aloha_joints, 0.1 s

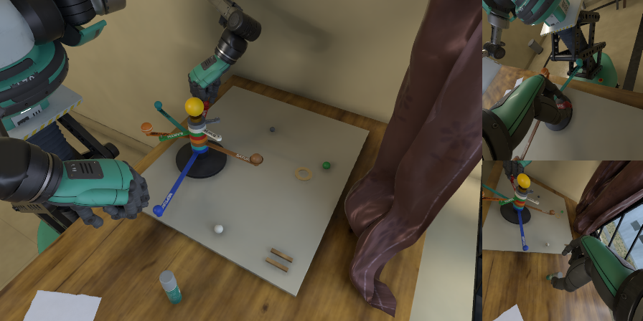R joints 68 35 -29 100 75 -95 -16, 542 -131 234, 0 0 -100, 49 87 0, 36, tips 15 12 124, 15 82 125, 6 43 74, -10 40 66, -22 39 59. L joints 108 71 -101 101 128 -93 -101, 407 281 128, -1 0 -100, 64 76 0, 7, tips 16 -31 124, 15 -62 126, 6 -44 67, -10 -42 59, -21 -41 54. Torso joints 189. Base. Camera 838 -269 641, -34 58 -74, 86 50 0
[1.877, 1.236, -1.756, 1.762, 2.227, -1.616, -1.761, 0.07, 0.016, -0.031, 0.124, 0.015, -0.062, 0.126, 0.006, -0.044, 0.067, -0.010, -0.042, 0.059, -0.021, -0.041, 0.054, 1.183, 0.606, -0.506, 1.739, 1.313, -1.653, -0.273, 0.38, 0.015, 0.012, 0.124, 0.015, 0.082, 0.125, 0.006, 0.043, 0.074, -0.010, 0.040, 0.066, -0.022, 0.039, 0.059, 0.189, 0.000, 0.000, 0.000]

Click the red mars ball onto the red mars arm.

[1.881, 1.238, -1.753, 1.761, 2.229, -1.623, -1.760, 0.05, 0.016, -0.033, 0.125, 0.015, -0.062, 0.125, 0.006, -0.044, 0.067, -0.010, -0.042, 0.059, -0.021, -0.040, 0.055, 1.183, 0.607, -0.506, 1.739, 1.313, -1.653, -0.273, 0.38, 0.015, 0.012, 0.124, 0.015, 0.082, 0.125, 0.006, 0.043, 0.074, -0.010, 0.040, 0.066, -0.021, 0.039, 0.059, 0.189, 0.000, 0.000, 0.000]
